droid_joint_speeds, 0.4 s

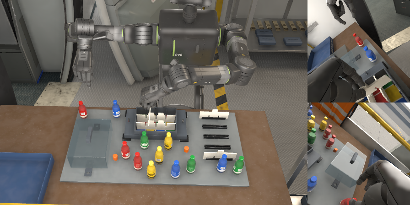R joints 124 90 -78 115 -91 88 -155, 400 -428 214, 6 0 -100, 100 0 6, 20, tips 15 23 125, 15 71 125, 6 44 75, -10 40 66, -22 39 60. L joints 106 0 -77 66 111 -71 -24, 474 -173 156, -7 -3 -100, 2 100 -3, 0, tips 14 -39 125, 21 -54 125, 4 -54 125, -10 -40 66, -22 -39 59. Torso joints 204. Base. Camera 1336 -132 1087, -69 -2 -73, -3 100 0

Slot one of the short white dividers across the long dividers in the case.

[0.00, 0.00, 0.00, 0.00, 0.00, 0.00, 0.00, 0.79, 0.000, 0.000, 0.000, 0.000, 0.000, 0.000, 0.000, 0.000, 0.000, 0.000, 0.000, 0.000, 0.000, 0.000, 0.000, 0.06, -0.11, -0.22, -0.16, 0.26, 0.08, -0.24, 1.00, -0.007, 0.029, 0.005, 0.000, 0.000, 0.000, 0.000, -0.004, -0.001, 0.000, 0.000, 0.000, 0.000, 0.000, 0.000, 0.001, 0.000, 0.000, 0.000]
